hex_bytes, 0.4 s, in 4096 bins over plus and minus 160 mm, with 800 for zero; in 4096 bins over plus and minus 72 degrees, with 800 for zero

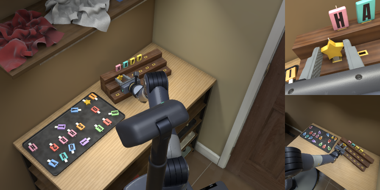R -74 1348 1331, -58 25 77, 80 0 60, 40. Base. Camera 1461, 3 74 67, 100 -4 0

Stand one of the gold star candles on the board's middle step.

78380981D8107FF8028BA800800800
